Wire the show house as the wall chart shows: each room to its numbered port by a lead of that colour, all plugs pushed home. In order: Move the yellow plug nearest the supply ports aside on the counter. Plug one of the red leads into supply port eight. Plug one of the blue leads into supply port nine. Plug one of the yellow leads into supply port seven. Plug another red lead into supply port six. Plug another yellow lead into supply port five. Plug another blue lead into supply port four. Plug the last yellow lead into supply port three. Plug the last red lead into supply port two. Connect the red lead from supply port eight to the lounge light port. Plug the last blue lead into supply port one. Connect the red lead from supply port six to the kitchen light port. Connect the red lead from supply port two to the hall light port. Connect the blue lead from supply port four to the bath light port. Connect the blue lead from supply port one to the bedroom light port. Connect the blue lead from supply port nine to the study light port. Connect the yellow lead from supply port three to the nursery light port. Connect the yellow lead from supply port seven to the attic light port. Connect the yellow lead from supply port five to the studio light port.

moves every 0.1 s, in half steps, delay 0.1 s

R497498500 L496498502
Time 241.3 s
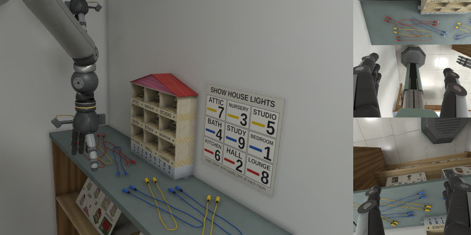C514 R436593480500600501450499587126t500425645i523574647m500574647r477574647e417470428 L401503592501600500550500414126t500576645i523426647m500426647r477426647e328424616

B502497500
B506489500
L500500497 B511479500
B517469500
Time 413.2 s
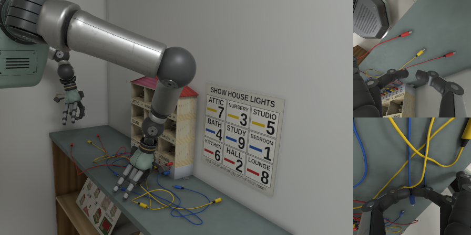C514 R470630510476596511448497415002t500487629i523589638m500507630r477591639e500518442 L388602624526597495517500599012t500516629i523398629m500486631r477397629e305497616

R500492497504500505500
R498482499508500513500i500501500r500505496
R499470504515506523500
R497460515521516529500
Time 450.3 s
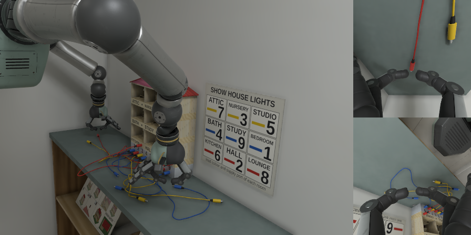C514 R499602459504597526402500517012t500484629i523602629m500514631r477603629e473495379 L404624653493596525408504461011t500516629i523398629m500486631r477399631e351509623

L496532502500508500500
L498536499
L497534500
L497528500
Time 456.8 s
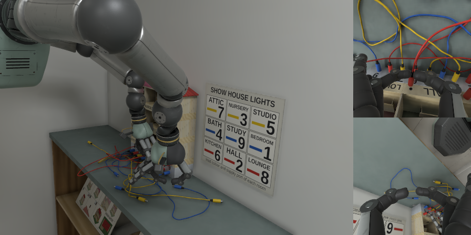C514 R499602459504597526402500517012t500484629i523602629m500514631r477603629e473495379 L475620556518598500445510583002t500511629i523409638m500491631r477410638e408513592

L507502507
L505502506
L502502504
L500500503
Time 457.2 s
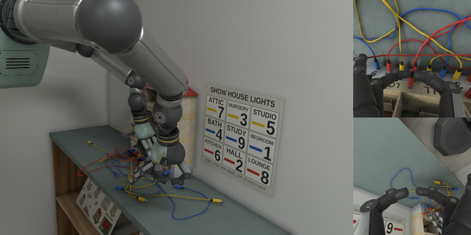C514 R499602459504597526402500517012t500484629i523602629m500514631r477603629e473495379 L477621557518598500445510583002t500511629i523409638m500491631r477410638e408514591

hold
hold
L499498502502502497500m500505498
L500496500503502495500t500497499i500502501m500506497r500502501
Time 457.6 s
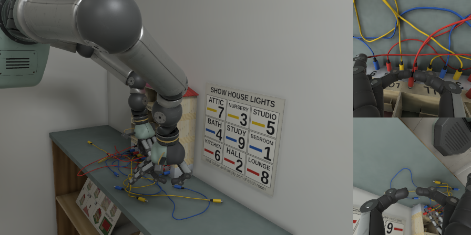C514 R499602459504597526402500517012t500484629i523602629m500514631r477603629e473495379 L477621557519598500445510583002t500511629i523409638m500491631r477410638e408514591

L502494501506502492500t500497498i500505503r500504503
L504492501506502487500t500496498i500506504m500507496r500505503
L509492504504502491500i500507504r500506503
L513494509i500506503r500507504
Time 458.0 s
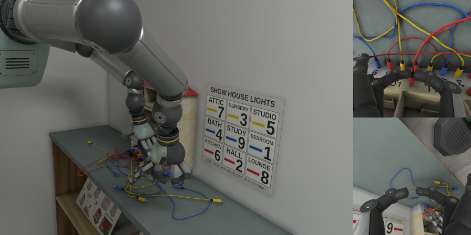C514 R499602459504597526402500517012t500484629i523602629m500514631r477603629e473495379 L477620557525597503447511584002t500512629i523414641m500492631r477414641e407513592

L515494513502500497500r500506503
L517492514i500504502
L517492514
hold
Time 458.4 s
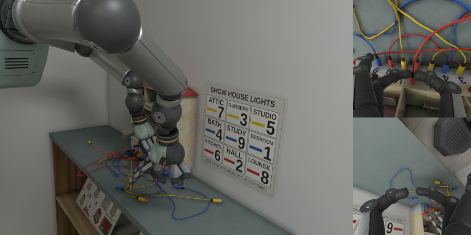C514 R499602459504597526402500517012t500484629i523602629m500514631r477603629e473495380 L479620558526597504448510585002t500512629i523420644m500492631r477421644e408513592

L510494510
Li500502500r500502501
hold
hold
L507496507
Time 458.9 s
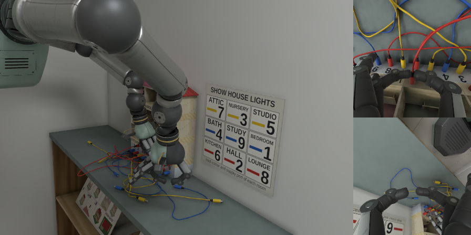C514 R499602459504597526402500517012t500484629i523602629m500514631r477603629e473495380 L479620558526597504448510585002t500512629i523423645m500492631r477422645e408513592

L502496504500500500500
L499496502
L496496499500502500500i500499500r500499500
L494496498t500497498i500493497m500504497r500493497
L494496498t500501499i500482491m500499499r500484491
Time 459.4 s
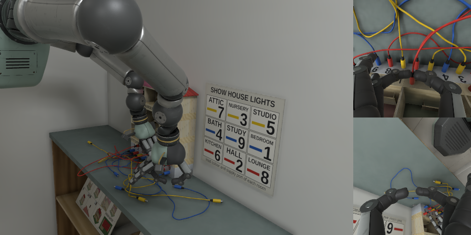C514 R499602459504597526402500517012t500484629i523602629m500514631r477603629e473495380 L479620558526597504448510585002t500512629i523422645m500492631r477422645e407513592

L492494497t500503500i500482489m500495500r500483490
L491492496t500504500i500485490m500495500r500485490
L487488494i500494495m500495500r500489491
L484484491i500495496m500498500
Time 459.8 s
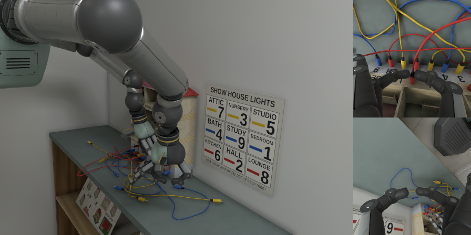C514 R499602459504597526402500517012t500484629i523602629m500514631r477603629e473495379 L478619557526597504448510585009t500515629i523404635m500487631r477403634e407512593

L481480489500502500500i500495496r500496496
L475480487500508500500i500496496
L470486486500520500500e494482513
L465490487503534500500i500497497
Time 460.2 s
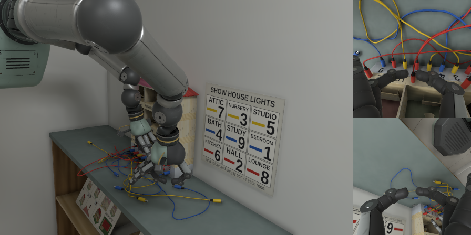C514 R499602459504597526402500517012t500484629i523602629m500514631r477603629e473495379 L473615555526597503452510587012t500516629i523400631m500486631r477398629e405510596

L459492485503550500500
L453496484503562500500
L450498484503568500500
L450498484501570498500e488472516
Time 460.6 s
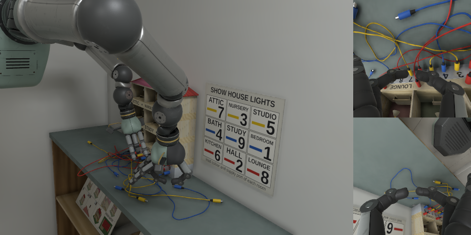C514 R499602459504597526402500517012t500484629i523602629m500514631r477603629e473495379 L465614551525597495491508599012t500516629i523399631m500486631r477398629e401505601

L450498484501572498500e490470515
L450500484502572497500
L448508483502570497500
L451518482502568497500
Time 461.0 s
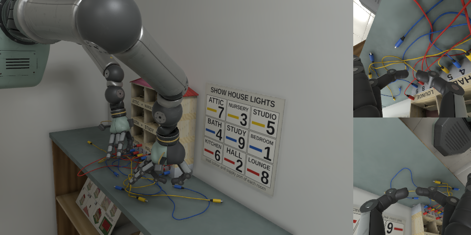C514 R499602459504597526402500517012t500484629i523602629m500514631r477603629e473495379 L454614547521597484544505590012t500516629i523399631m500486631r477398629e399500604

L457530484501562498500e493522503
L465536487501552498500e496532499
L474530491500536497500e496526499
L483520496500522497500e496522499
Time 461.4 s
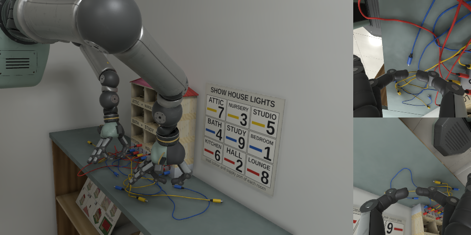C514 R499602459504597526402500517012t500484629i523602629m500514631r477603629e473495379 L445621544513597478578504562012t500516629i523399631m500486631r477398629e398505604

hold
L496502499500502500500
hold
hold
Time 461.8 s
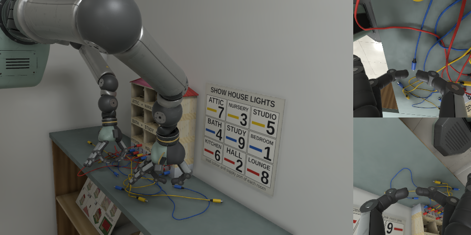C514 R499602459504597526402500517012t500484629i523602629m500514631r477603629e473495379 L444623543512596477582503557012t500516629i523399631m500486631r477398629e397507604

L500504503
L502510504
L502522501
L498530499e497534493
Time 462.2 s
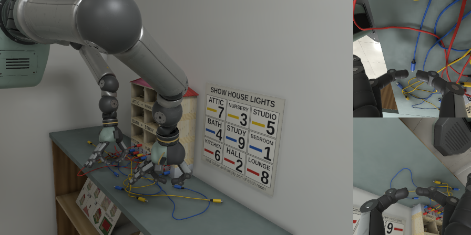C514 R499602459504597526402500517012t500484629i523602629m500514631r477603629e473495379 L445625544512596477582504557012t500516629i523399631m500486631r477398629e398509603

L497534500e492544494
L497532500e492540494
L497526500e497526493
L497520500
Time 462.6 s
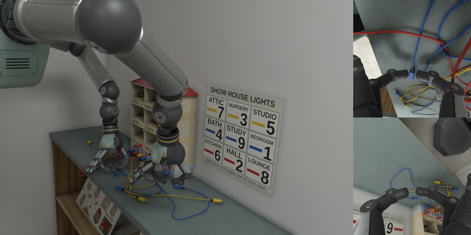C514 R499602459504597526402500517012t500484629i523602629m500514631r477603629e473495379 L445633544512597477582504557012t500516629i523399631m500486631r477398629e396516602

hold
L497502500
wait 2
L498498499
Lt500500501
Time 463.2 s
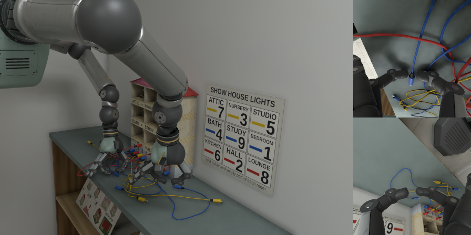C514 R499602459504597526402500517012t500484629i523602629m500514631r477603629e473495379 L445635544512597477582503557012t500516629i523399631m500486631r477398629e396517602

hold
L498502499t500498500i500498498m500502500
Lt500495500m500505500
Lm500505500
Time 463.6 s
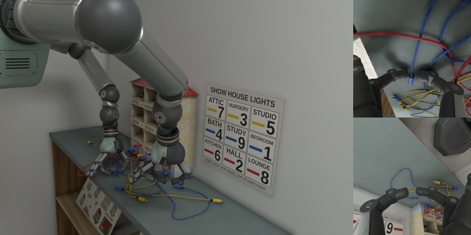C514 R499602459504597526402500517012t500484629i523602629m500514631r477603629e473495379 L445635543512597477582503557008t500514628i523400631m500488631r477398629e396517602

Lm500505500
Lt500497501m500505500
Lt500501500m500501499
Lt500498499i500499499m500505497r500502502
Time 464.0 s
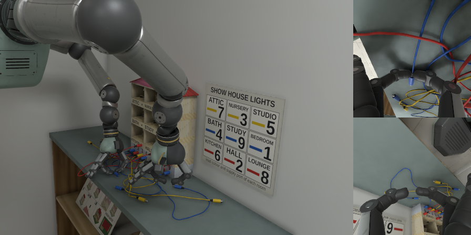C514 R499602459504597526402500517012t500484629i523602629m500514631r477603629e473495379 L445635543512597477582503557002t500511629i523400631m500491631r477398629e396517602

Lt500497498i500503502m500506496r500505504
Li500505504m500506497r500506505
L496496499i500505504r500506505
L497490500i500502502r500506505
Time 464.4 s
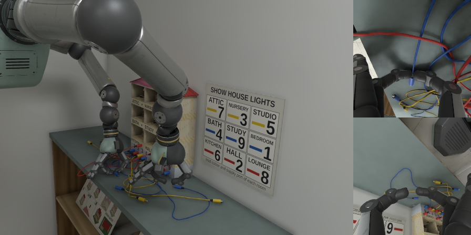C514 R499602459504597526402500517012t500484629i523602629m500514631r477603629e473495379 L445635543512597477582504557001t500511628i523407637m500492630r477403634e396517602

L499482502t500498499m500504498r500507505
L497478500t500499500i500499499m500503499r500507504
L497480500i500498498r500505503
L499486502r500501501
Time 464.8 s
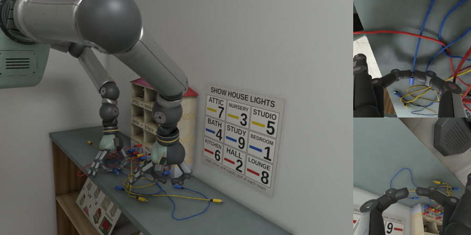C514 R499602459504597526402500517012t500484629i523602629m500514631r477603629e473495379 L445631543512597477582504557001t500511629i523407637m500492631r477411639e396515603

Lt500498499i500501500r500499500
L498496499i500503502
hold
hold
